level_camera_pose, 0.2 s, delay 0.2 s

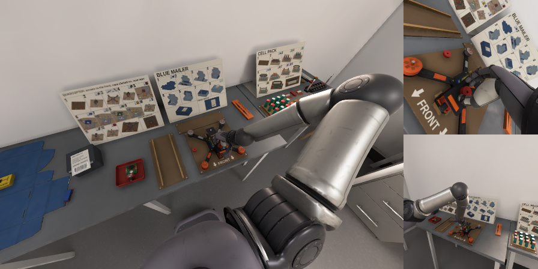R 87 589 346, -1 100 0, -61 0 79, 31, tips 12 18 104, 20 61 105, 5 61 105, -9 34 55. Base. Head -22 55. Camera 664, 0 82 57, 100 0 0
R522647336499600500439500579031t500500500i500500500m500500500r500500500 B500500500 E500500

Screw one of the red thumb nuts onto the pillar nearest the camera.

R523648336500600500403500478031
